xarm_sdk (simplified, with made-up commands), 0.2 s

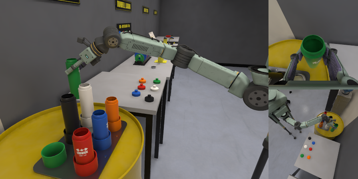R 982 318 238, 74 31 -59, 39 -92 0, 54. Base. Camera 342 811 452, 48 -79 -39, -85 -52 0
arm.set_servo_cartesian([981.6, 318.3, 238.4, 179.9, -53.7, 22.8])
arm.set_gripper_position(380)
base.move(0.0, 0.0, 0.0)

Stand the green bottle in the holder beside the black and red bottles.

arm.set_servo_cartesian([968.4, 372.2, 239.4, 179.9, -53.7, 26.3])
arm.set_gripper_position(281)
base.move(0.1, -0.1, 0.0)
